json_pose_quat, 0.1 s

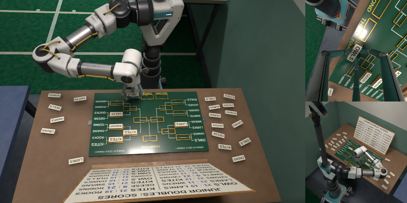R 345 -198 848, -2 1 -100, 98 -17 -2, 26, tips 0 -22 200, 15 10 199, -14 10 199. Base. Camera 887 -286 1743, -47 18 -87, 23 97 8
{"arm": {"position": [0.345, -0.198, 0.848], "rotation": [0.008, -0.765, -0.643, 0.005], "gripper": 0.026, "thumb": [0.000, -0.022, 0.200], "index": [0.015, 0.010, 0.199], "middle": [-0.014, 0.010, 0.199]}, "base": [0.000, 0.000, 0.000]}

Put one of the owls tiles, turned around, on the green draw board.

{"arm": {"position": [0.345, -0.198, 0.845], "rotation": [0.006, -0.766, -0.643, 0.004], "gripper": 0.011, "thumb": [0.000, -0.012, 0.197], "index": [0.011, 0.003, 0.197], "middle": [-0.012, 0.003, 0.198]}}
